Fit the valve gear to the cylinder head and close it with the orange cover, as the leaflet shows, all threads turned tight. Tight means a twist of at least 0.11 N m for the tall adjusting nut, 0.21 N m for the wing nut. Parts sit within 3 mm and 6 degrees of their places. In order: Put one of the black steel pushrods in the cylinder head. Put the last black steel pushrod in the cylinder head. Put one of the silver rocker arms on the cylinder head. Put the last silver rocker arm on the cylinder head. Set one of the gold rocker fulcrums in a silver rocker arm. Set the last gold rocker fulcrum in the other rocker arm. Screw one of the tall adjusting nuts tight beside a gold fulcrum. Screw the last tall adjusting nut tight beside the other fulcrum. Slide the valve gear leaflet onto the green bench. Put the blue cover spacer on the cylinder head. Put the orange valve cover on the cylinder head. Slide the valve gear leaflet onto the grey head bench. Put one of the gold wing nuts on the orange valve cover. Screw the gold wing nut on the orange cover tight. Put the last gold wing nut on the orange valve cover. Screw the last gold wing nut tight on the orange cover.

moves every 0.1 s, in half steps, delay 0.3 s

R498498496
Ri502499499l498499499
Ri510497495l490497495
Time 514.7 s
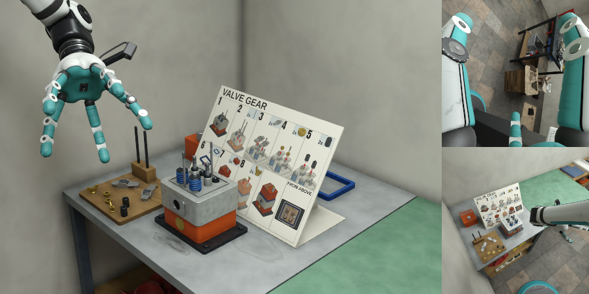C525 R450590457530550419409489459158t500410647i585472647m553573647r447573647l415472647e379484460

Ri519494489l481494489
Ri518494489l482494489
Ri516495489l484495489
Ri513496490l487496490
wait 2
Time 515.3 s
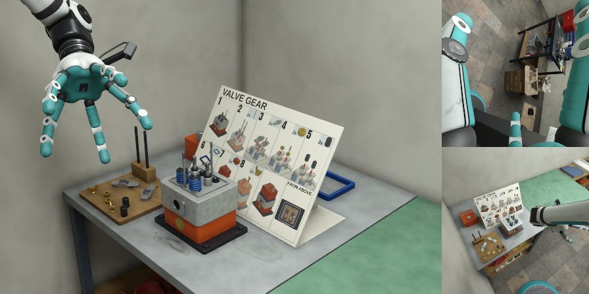C525 R450589457530550419409489459158t500410647i602467637m553573647r447573647l398467637e379484459

R497498500504504498500
R492492511524520488500t500504500m498497500r502497500
R487488521543538475500t500507500m496494500r504494500
R482484524551546471500t500510500m494492500r506492500
R482484524550548472500t500511500m494491500r506491500
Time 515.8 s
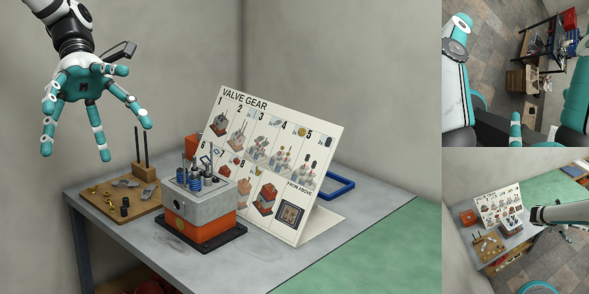C525 R449590458529552419408492462158t500410647i613463629m553573647r447573647l387463629e379484459

R484484525550552472500t500509500m494491500r506491500
R484486525549554474500t500507500m494491500r506491500
R482486524548554475500t500505500m493491500r507491500
R481488523545554476500t500505500m493491500r507491500
R482486524545556479500t500506500m493491500r507491500
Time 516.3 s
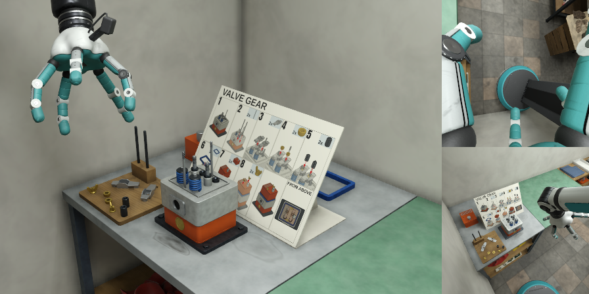C525 R445587465516577438403524505137t500424647i613463629m545562647r455562647l387463629e372479450

R482488524544558480500t500507500m493491500r507491500
R483488523544560480500t500508500m493491500r507491500
R482488521545560483500t500508500m493491500r507491500
R482486521545558486500t500509500m493490500r507490500
R481488523544560487500t500509500m493490500r507490500
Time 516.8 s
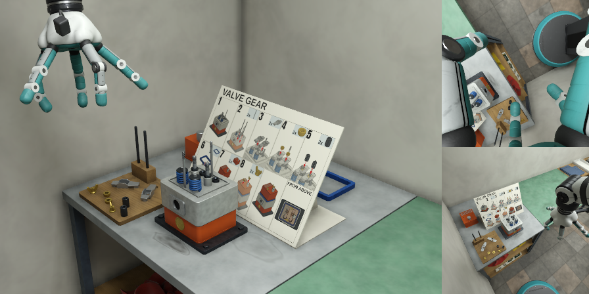C525 R440584474511596473433527570106t500434647i613463629m534547647r466547647l387463629e362475440

R481490523545560489500t500508500m493490500r507490500
R483490520541556491500t500509500m493490500r507490500
R490492510525534496500t500510500m493490500r507490500
R496496502508510499500t500511500m496495500r504495500
Rt500511499m497495499r503495499
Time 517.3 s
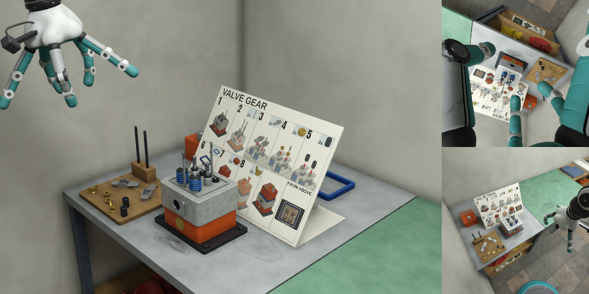C525 R435581482519598508486495599075t500447647i613463629m524534647r476534647l387463629e349473431

Rt500512499
Rt500509500m499499500r501499500
Rt500506498i498501502m495494498r505494498l502501502
R499498494t500500501i499500500m499500500r501500500l501500500
Rt500502500i499500500l501500500
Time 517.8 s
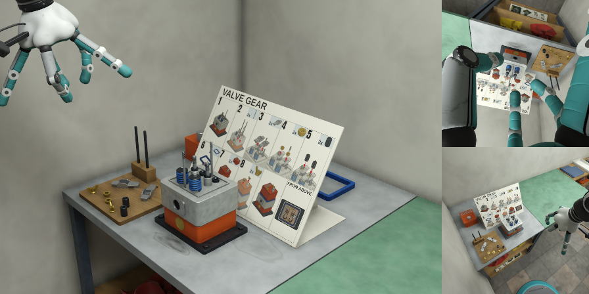C525 R435580484521597513496488599053t500461646i613463629m519526647r481526647l387463629e345473428

Rt500504499i500499500m499498499r501498499l500499500
Rt500514494i498501502m494491495r506491495l502501502
Rt500501500i501500500m501501500r499501500l499500500
Rt500498502
B502500502
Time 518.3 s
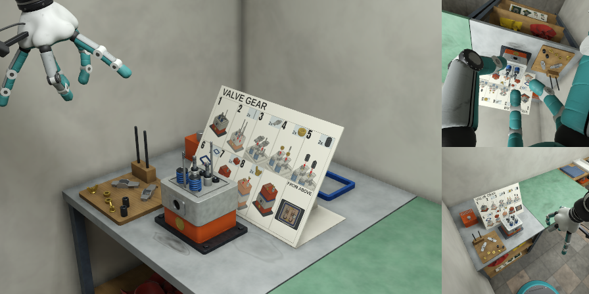C525 R435580484521597513496488599043t500469646i612463629m517523646r483523646l388463629e345473428

Rm502503502r498503502 B509499509
Rm501501501 B518499519
B528499529
B536498536
R506502499 B543498543
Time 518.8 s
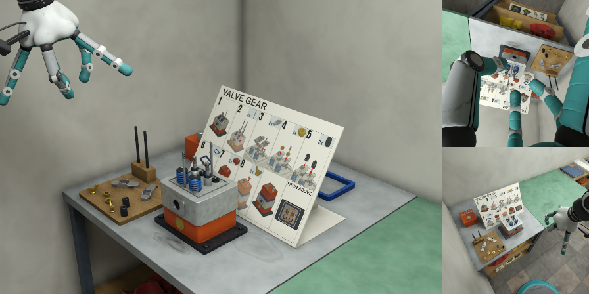C525 R435580485521597513494488599045t500469647i613463629m518525646r482525646l387463629e346473429

B547498548
B549499551
B549499551
B548499550
B545498547
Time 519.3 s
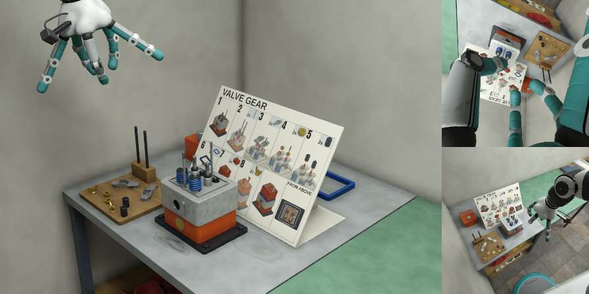C525 R446580508518597516478488597046t500469647i613463629m518525647r482525647l387463629e365473437

B540498542
B534499535
B526499526
B516499517
B506499507
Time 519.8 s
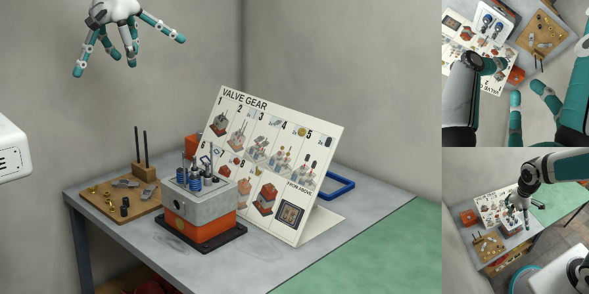C525 R453581535515597519461488591046t500469647i613463629m518525647r482525647l387463629e386473451

hold
hold
hold
hold
hold
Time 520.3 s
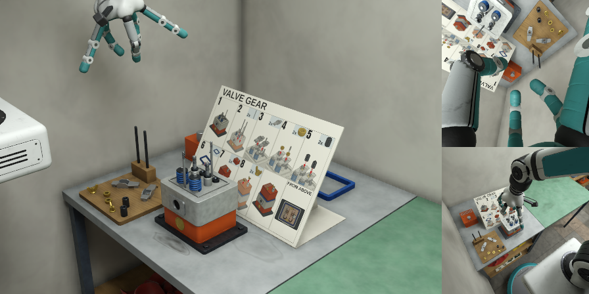C525 R453580541514597520458488590046t500469647i613463629m518525647r482525647l387463629e392473455

hold
hold
hold
R501506497e500506500
R501518497e500518500
R501530497e500532500
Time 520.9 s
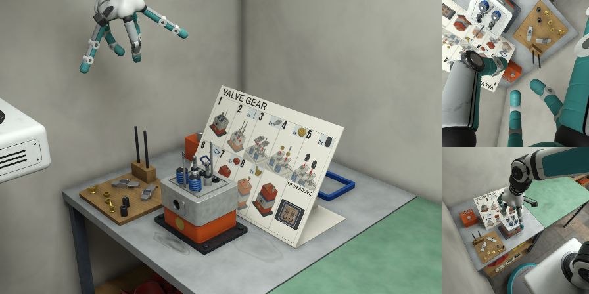C525 R454580542514597520458488590046t500469647i613463629m518525647r482525647l387463629e392473456

R501542497e501540502
R501552497e503542505
R501546497e502542503
R501538497e500540500
R501536497e499540498
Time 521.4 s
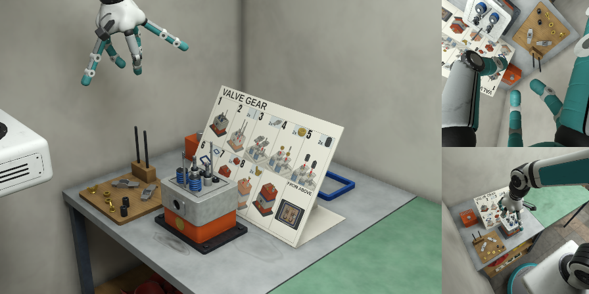C525 R454587542514597520458488590046t500469647i613463629m518525647r482525647l387463629e392479456

R501538497e499540498
R501540497e500540500
R501538497e500540500
R501536497e499540498
R501538497e500540500
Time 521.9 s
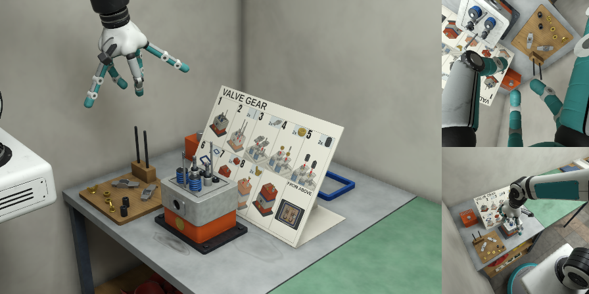C525 R454601542514597520458488590046t500469647i613463629m518525647r482525647l387463629e393490457

R501538497e500540500
R501530497e498540497
R501516497e496532493
hold
hold
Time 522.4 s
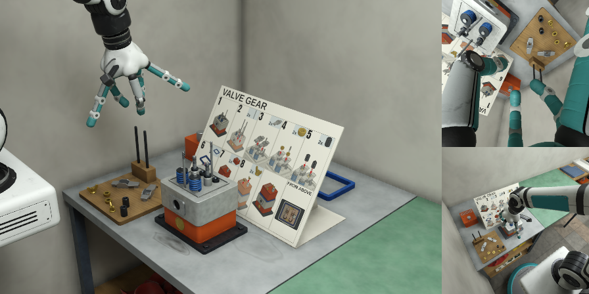C525 R454611542514597520458488590046t500469647i613463629m518525647r482525647l387463629e393501457

hold
hold
hold
R495500522525504487500
R489502548550510475500
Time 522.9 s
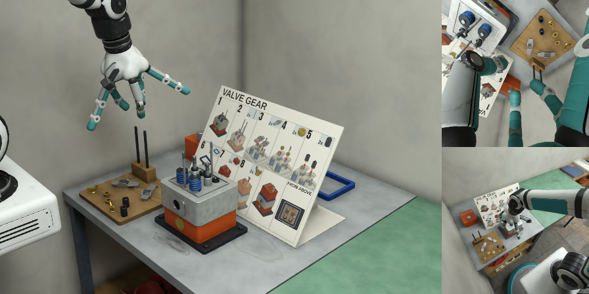C525 R454613542514597520458488590046t500469647i613463629m518525647r482525647l387463629e392505456

R483498569555510479500
R479498590548508490500
R481500607534508503500
R480498615521506511500
R481500616513506513500
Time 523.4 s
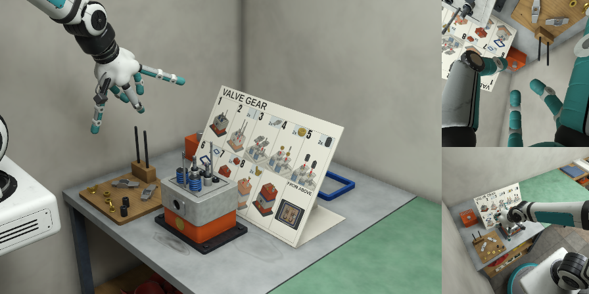C525 R451612555529583547460465585046t500469647i613463629m518525647r482525647l387463629e389506451

R479504616511506514500
R481510600492506519500
R485516577468506524500
R490520562453506526500
R494530548447506525500
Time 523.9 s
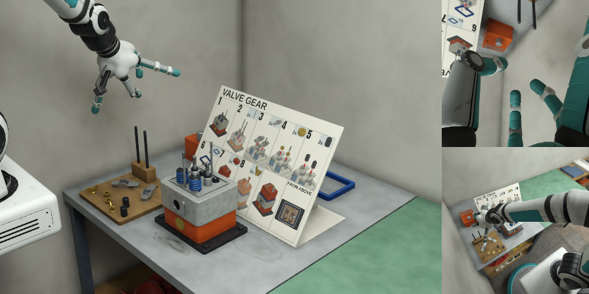C525 R446614586524579557471450582046t500469647i613463629m518525647r482525647l387463629e399506470

R495540538446506523500
R496560528453504519500
R499588517464504514500
R500582507479504508500
R500540500493502504500
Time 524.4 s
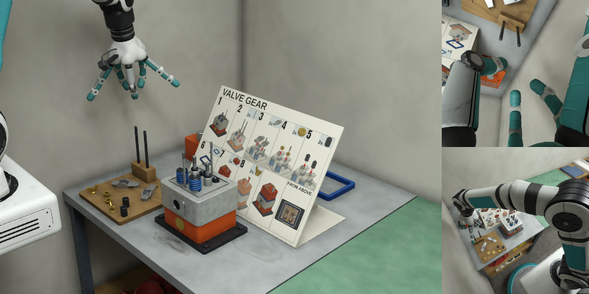C525 R443623600505599514484487598046t500469647i613463629m518525647r482525647l387463629e408517500

hold
hold
hold
hold
R499498498
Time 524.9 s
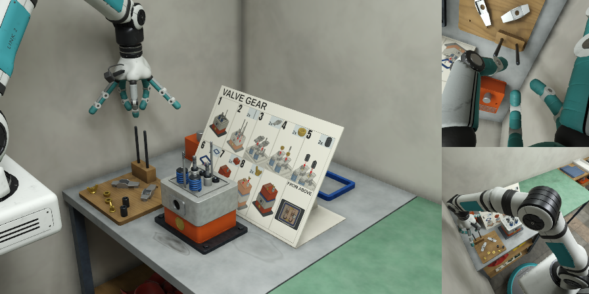C525 R443636601500600500486500599046t500469647i613463629m518525647r482525647l387463629e413529515

R499496498
hold
hold
hold
R497520499t500504500m498497500r502497500
R496544500t500505500m497496500r503495500
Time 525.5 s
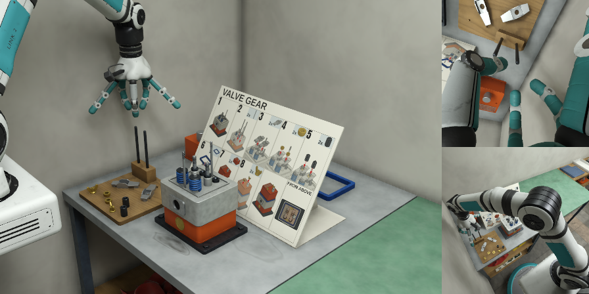C525 R443636602500600500486500599046t500469647i613463629m518525647r482525647l387463629e413529515

R495550499t500505500m497496500r503495500
R496542498t500505500m497496500r503495500
R498534497t500505500m497496500r504495500
R499526498t500505500m497496500r504495500
R498516497t500505500m497496500r504495500
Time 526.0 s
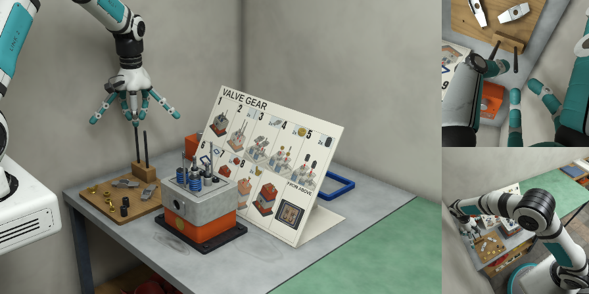C525 R442645602500600500486500599036t500474647i613463629m516522647r484521647l387463629e414531517

R500508496t500505500m497496500r504495500
Rt500505500m497496500r504495500
R501498497t500505500m497495500r504495499
Rt500505500m497495500r504495499
Rt500505500m496495500r504495500
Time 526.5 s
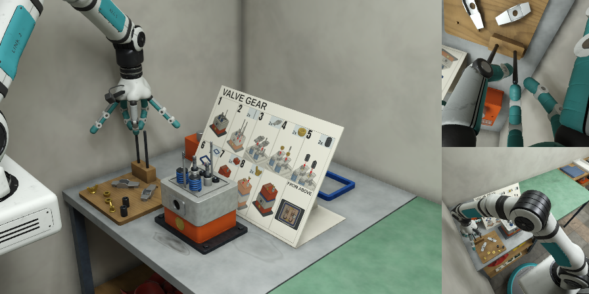C525 R442651602500600500486500599023t500481647i613463629m512517647r489515647l387463629e414534520

Rt500505500m496495500r503496500
Rt500505500m496495500r503495500
Rt500505500m496495499r504494501
Rt500502499m497497499
Rt500505496i499500501m496495496r504496495l501500501
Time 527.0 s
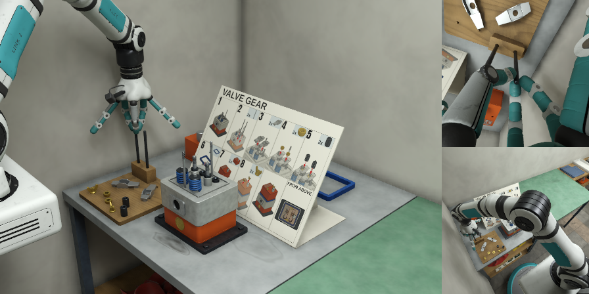C525 R442651602500600500486500599007t500489647i613463629m508510648r494508647l387463629e415534520

Rt500509494i496501504m494493494r506493492l504501504
Rt500510494i493502506m495493494l507502506
Rt500506497i493502506m497494496r501499498l507502506
R497496495t500505497i494502505r502499498l506502505
Rt500506496i494502505m497492495r503498497l506502505
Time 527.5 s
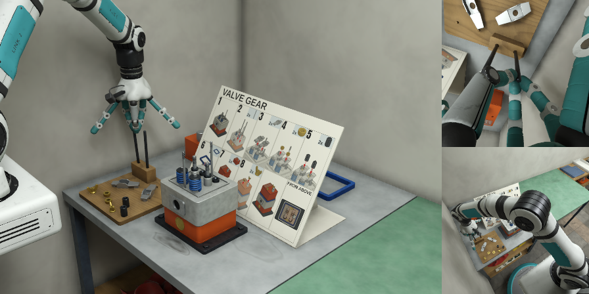C525 R442651602500600500486500599000t500491646i611464631m505508647r497503645l389464631e415534520

Rt500505497i494502505m498493496r503498498l506502505
Rt500507496i495502504m497492495r503497497l505502504
Ri497501502m495492495r504496497l503501502
Rt500508495
Rt500498501i513496489m500499500r502501504l487496489
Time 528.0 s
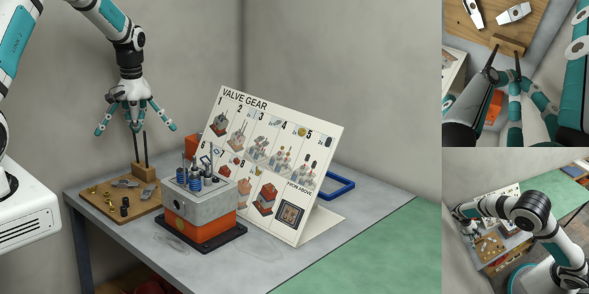C525 R442651602500600500486500599000t500492646i602467639m506509647r496503645l398467639e414534520

Rt500499500m499498499r502500503
Rt500504498i512496490m497495497r502500498l488496490
Rt500509495i502499498m494492495r504496494l498499498
Rt500507496i495501504m496494496r503498495l505501504
Rt500506497i494502505m496493496r503497497l506502505
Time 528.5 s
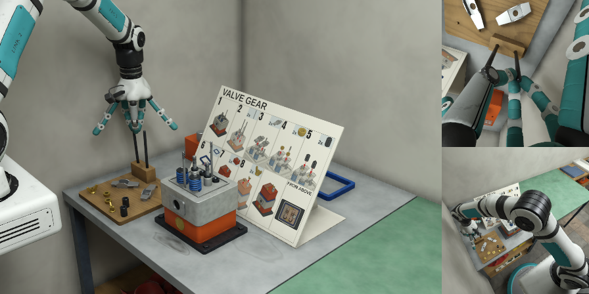C525 R442651602500600500486500599003t500490647i606466635m507510648r496504648l394466635e414534520

Ri495502504l505502504
Rt500506497i497501502l503501502
Ri497501502l503501502
Rt500498501i511496490m500499500r501501502l489496490
Rt500499501m499498499r503499503
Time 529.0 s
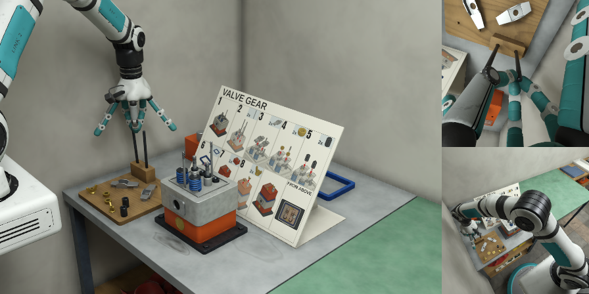C525 R442651602500600500486500599000t500492646i602467638m506509647r496504646l398467638e414534520

Rt500503498i510497492m497495497r503499498l490497492
Rt500508496i498501501m494492495r505496495l502501501
Rt500506497i494502505m495494496r504498495l506502505
Rt500503498i495502504m496496497r502499497l505502504
Rt500495500i501500499m500502498r498505499l499500499
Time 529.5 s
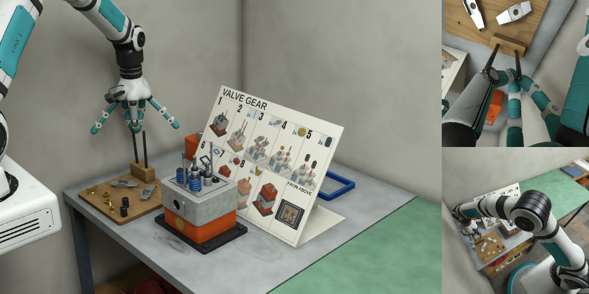C525 R442651602500600500486500599001t500491646i612464630m507509648r496503648l388463630e414534520

Rt500487501i506498495m505508499r494511500l494498495
Rt500485501i507498494m506509500r493512500l493498494
Rt500489501r494511501
hold
hold
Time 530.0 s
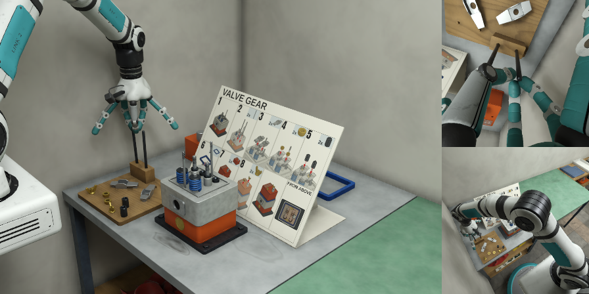C525 R442651602500600500486500599012t500485646i609465632m509512646r492509646l391465632e414534520

hold
Rr499501500
hold
R501490497
R501476497
R500460496
R500448496
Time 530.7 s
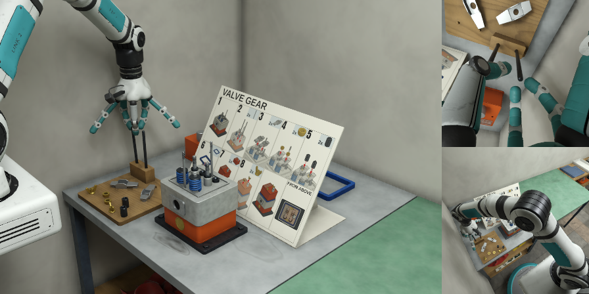C525 R442651602500600500486500599029t500477647i613464629m513518647r487518647l387463629e414534520

R499446498
R499452498
R499466498
R501484497
hold
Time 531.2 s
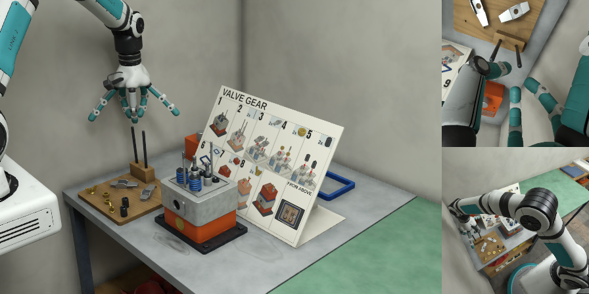C525 R442640602500600500486500599029t500477647i613464629m513518647r487518647l387464629e413530516

hold
hold
R500498496499500498500t500497500m502503499r498502500
Rt500493500m504506499r496505500
R499498498t500492500m505507500r495506500
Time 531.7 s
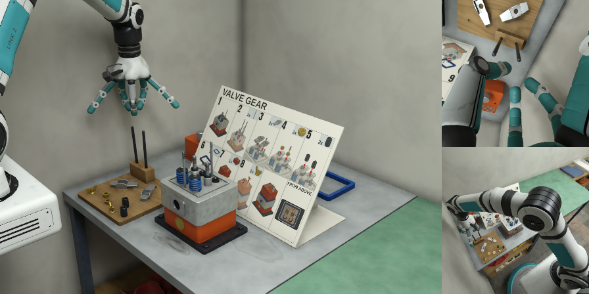C525 R442636602500600500486500599029t500477647i613464629m513518647r487518647l387464629e413529515

hold
Rr498503500
hold
R498500497t500502500m499498500r501499500
R495520496t500505500m497496500r503496500
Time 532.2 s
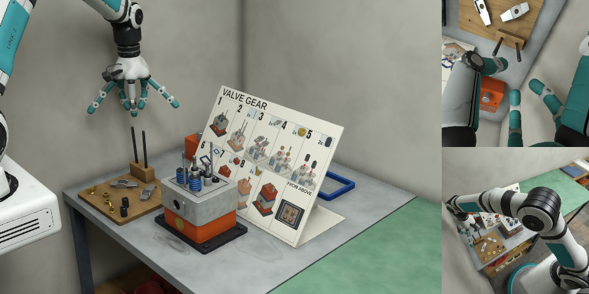C525 R442636602500600500486500599044t500470647i613464629m517524647r482524647l387463629e413529515

R492540498
R492546498t500505500m497496500r503496500
R493542497t500505500m497495500r503496500
R495534496t500505500m497495500r503496500
R498526497t500505500m496495500r503496500
R501514497t500505500m496495500r503496500
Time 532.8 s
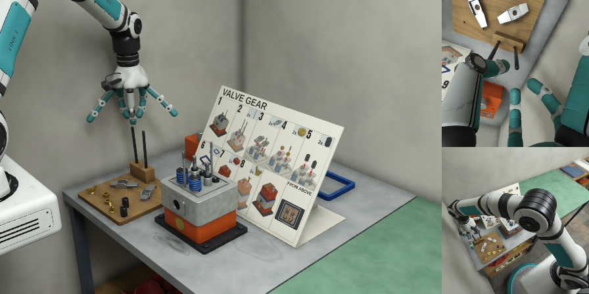C525 R440644602500600500486500599036t500474647i613464629m515521647r484521647l387464629e413531517

R501508497t500505500m496495500r503496500
Rt500505500m496495500r503496500
Rt500505500m496495499r504496500
Rt500505500m496495499r504495500
Rt500505500m496495500r504495500
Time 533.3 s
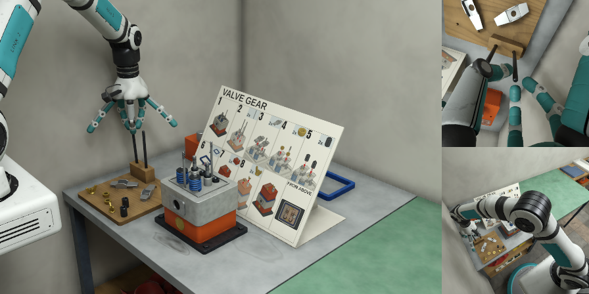C525 R440650602500600500486500599022t500481647i613464629m511515647r488516647l387464629e413533520

Rt500505500m497496500r504495500
Rt500505500m496495501r504495499
Rt500505500m496495501r505493501
Rt500503498i499500501m497496498r502496497l501500501
Rt500507495i496501503m495494494r504493494l504501503
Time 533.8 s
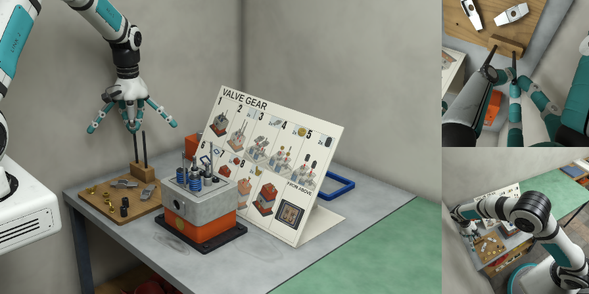C525 R440651602500600500486500599006t500489647i613464629m506508648r492510648l387463629e413533520

Rt500510492i494502505m494492491r506491490l506502505
Rt500507495i494502505m496496495r504494494l506502505
Rt500505497i494502505r505494496l506502505
Rt500503499i494502505m498500500r503496498l506502505
Ri494502504l506502504
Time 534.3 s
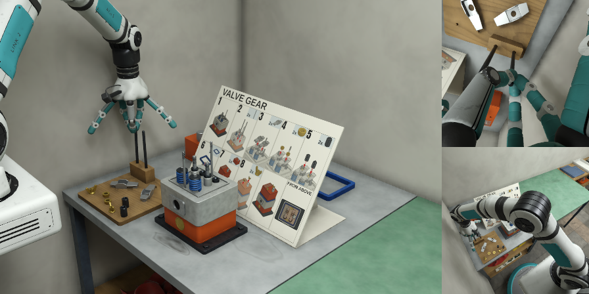C525 R440651602500600500486500599000t500492646i610464631m503502645r494507647l390464631e413533520

Rt500499501i508497493m498500504r500500499l492497493
Rt500501499i509497493m498500501r502497498l491497493
Rt500505497i505498496m496498496r505495496l495498496
Rt500504497i496501503m496498494r505495497l504501503
Rt500504498m497498496
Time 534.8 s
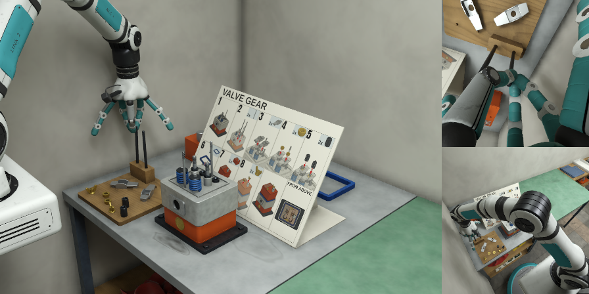C525 R440651602500600500486500599001t500491646i603467637m504503647r493508647l397467637e413533520

Ri494502505l506502505
Ri495502504l505502504
Ri494502504l506502504
Rt500504498i494502504m495497497l506502504
Ri494502504l506502504
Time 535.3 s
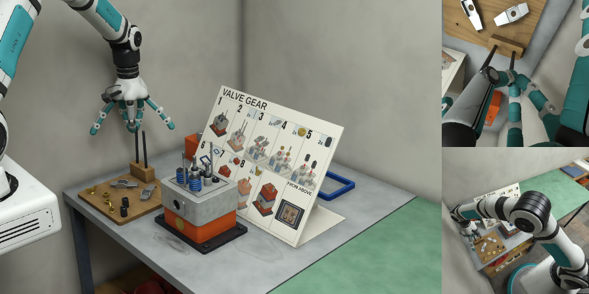C525 R440651602500600500486500599001t500492646i605466635m505504647r493508647l395466635e413533520

Ri495502503r505495497l505502503
Ri495502503l505502503
Rt500502499i499500501m498498498r502497498l501500501
Rt500499500i503499498m500499500r500500499l497499498
Rm500501500r500501500
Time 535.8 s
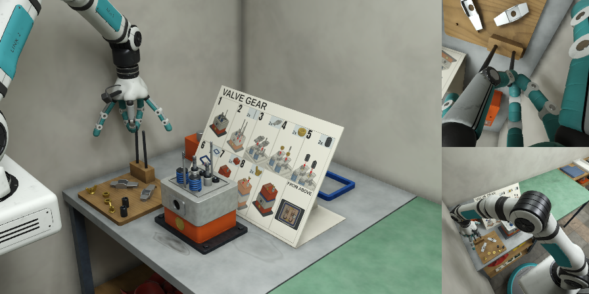C525 R440651602500600500486500599001t500492646i597468641m505504647r493508647l403468641e413533520

Rt500499500m500501500r499501500
Rt500499500m500501500
Rt500498500m501502500r499501500
Rt500494500i501500500m503505500r498504500l499500500
Rt500491500i507498495m505509499r496506499l493498495
Rt500489501i510497493m506511500r495508500l490497493
